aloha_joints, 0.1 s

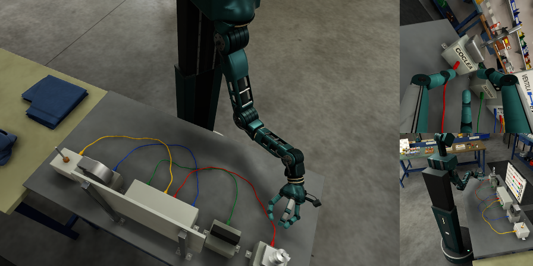R joints -5 25 80 -22 -54 110, 667 -110 100, 45 -81 -38, -68 -58 44, 49, tips 0 -33 152, 28 16 152, -28 16 152. Torso joints 696. Base. Camera 689 -523 1032, -45 31 -83, 51 86 5
[-0.082, 0.430, 1.402, -0.390, -0.944, 1.914, 0.33, 0.000, -0.033, 0.152, 0.028, 0.016, 0.152, -0.028, 0.016, 0.152, 0.696, 0.000, 0.000, 0.000]

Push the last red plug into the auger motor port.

[-0.113, 0.362, 1.598, -0.400, -1.075, 1.925, 0.34, 0.000, -0.034, 0.152, 0.029, 0.017, 0.152, -0.029, 0.017, 0.152, 0.696, 0.000, 0.000, 0.000]
